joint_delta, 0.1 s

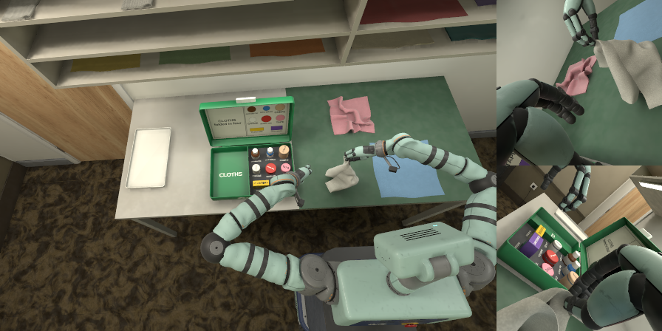R joints 87 54 -65 99 123 -47 -14, 531 1 195, 6 32 -95, 18 93 33, 0, tips 14 38 102, 16 50 104, 5 46 104. L joints 87 100 -67 134 104 -47 30, 449 207 215, 10 -10 -99, -72 68 -14, 59, tips 12 -3 104, 18 -75 105, 3 -75 105. Torso joints 180. Base. Camera 94 363 1209, 40 5 -92, -3 -100 -7

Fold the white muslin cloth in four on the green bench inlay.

R448511531499533497426500t502520489i501487495m500493496 L494458500473501485488501t500500500i500500500m500500500 B500500500
